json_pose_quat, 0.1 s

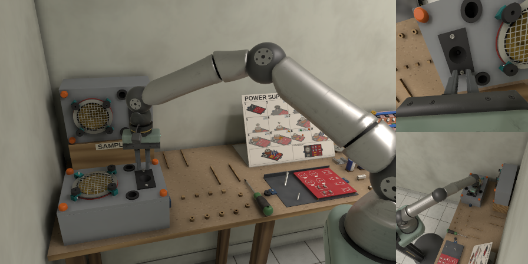R 688 -107 147, 0 0 -100, 91 42 0, 16. Base. Camera 295 597 670, 26 -85 -45, -95 -31 4
{"arm": {"position": [0.688, -0.107, 0.147], "rotation": [0.000, -0.538, -0.843, 0.001], "gripper": 0.016}, "base": [0.000, 0.000, 0.000]}

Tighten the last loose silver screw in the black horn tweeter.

{"arm": {"position": [0.687, -0.107, 0.147], "rotation": [0.000, -0.537, -0.844, 0.001], "gripper": 0.015}}
